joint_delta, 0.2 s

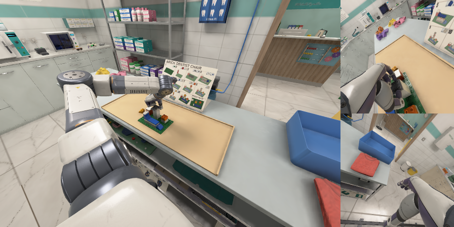R joints -50 79 98 115 94 -100 15, 350 -486 308, 0 0 -100, 100 0 0, 96, tips 15 -12 123, 21 106 124, 4 106 125, -13 107 122, -28 104 102. L joints 7 96 -14 113 60 -99 129, 396 577 92, 12 4 -99, 27 -96 0, 16, tips 16 -25 107, 17 -67 108, 6 -45 62, -10 -43 56, -22 -42 51. Torso joints 654. Base. Head 52 39. Camera 102 67 517, 48 61 -63, 78 -62 0

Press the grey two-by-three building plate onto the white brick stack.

R500501499500500501501500 L496493505499495494503485t503482492i503517491m500500500r500501500l500500500 B500500500
